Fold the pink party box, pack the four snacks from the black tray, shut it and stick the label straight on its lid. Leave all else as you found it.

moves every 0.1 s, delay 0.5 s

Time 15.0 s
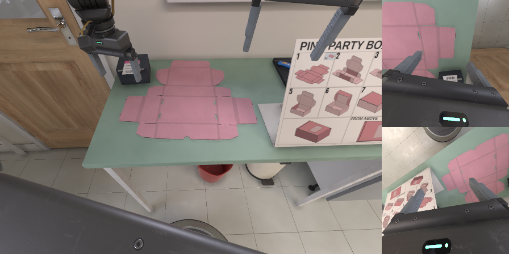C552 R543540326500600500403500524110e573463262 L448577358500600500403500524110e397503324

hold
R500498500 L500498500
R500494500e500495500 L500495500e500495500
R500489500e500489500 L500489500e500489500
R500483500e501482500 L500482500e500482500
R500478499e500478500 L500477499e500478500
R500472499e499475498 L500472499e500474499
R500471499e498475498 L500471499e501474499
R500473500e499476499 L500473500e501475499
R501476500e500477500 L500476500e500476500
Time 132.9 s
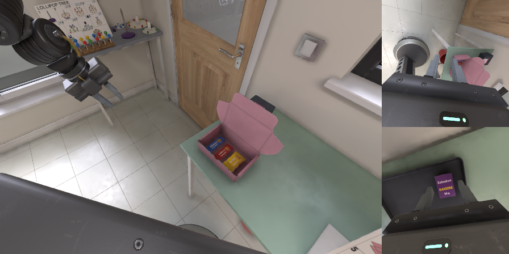C552 R724657235520597514556500417060e660555206 L442592347532593518576464554030e365529308

R499507499
R499514499
R499518499
R500515500
R500510500
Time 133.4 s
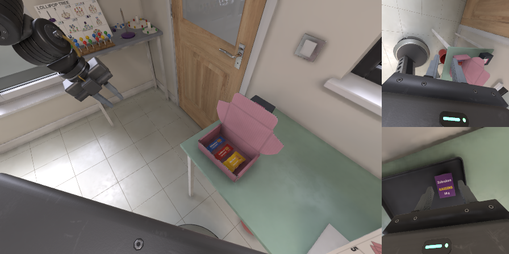C552 R724657235520597514556500417060e660555206 L442592347532593518576464554030e365529308

R500506500500500500496
hold
R500501500500500500496
R500501500500500500496
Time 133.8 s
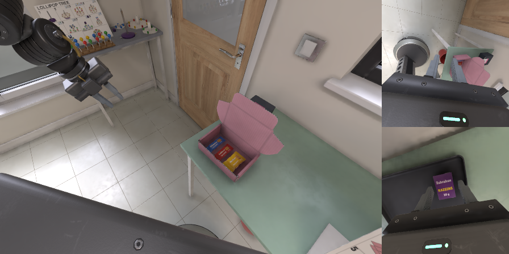C552 R724661235520597513556500417060e661556209 L442592347532593518576464554030e366529308

hold
R500500500500500500496
hold
R499499500500500500496
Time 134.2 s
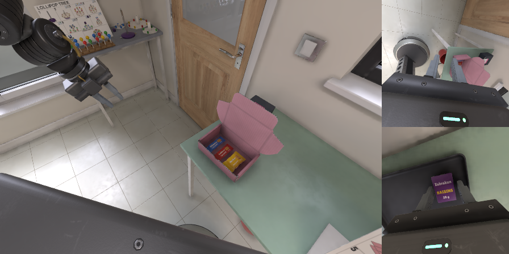C552 R724664235520597513556500417056e661558211 L442592347532593518576464554030e365529308

hold
R500500500500500500496
hold
R500500500500500500496
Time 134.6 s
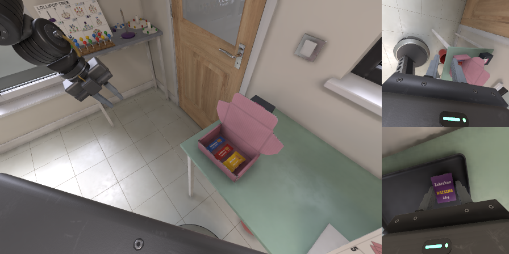C552 R724665235520597513556500417048e661558211 L442592347532593518576464554030e365529308

hold
R500500500500500500505
hold
hold
R500486500
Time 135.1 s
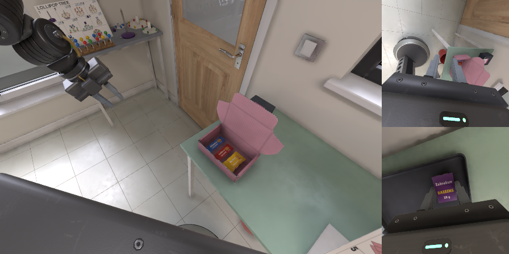C552 R724664235520597513556500417043e661558211 L442592347532593518576464554030e365529308

R498470500
R486452499
R471447502e489481447
R454457516500499501500
R445473532500498501500
R439488546500498501500
R438494551500498501500
